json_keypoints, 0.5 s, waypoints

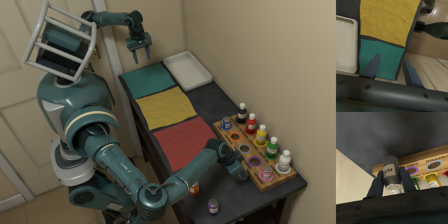R 521 -415 880, 49 -6 -87, 10 99 -1, 35. L 373 246 1056, 1 -1 -100, -100 -1 -1, 50. Base. Camera 89 -1001 1897, 21 69 -69, 92 -38 -11
{"right": {"points": [461.9, -407.4, 983.7, 518.2, -442.0, 879.8, 523.9, -387.4, 879.2]}, "left": {"points": [371.3, 246.9, 1176.0, 337.5, 245.9, 1055.6, 407.9, 246.3, 1056.4]}, "base": [0.0, 0.0, 0.000]}

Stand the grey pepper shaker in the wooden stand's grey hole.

{"right": {"points": [487.0, -366.5, 1012.2, 543.8, -397.1, 908.0, 548.2, -347.4, 907.8]}, "base": [0.1, 0.0, 0.000]}
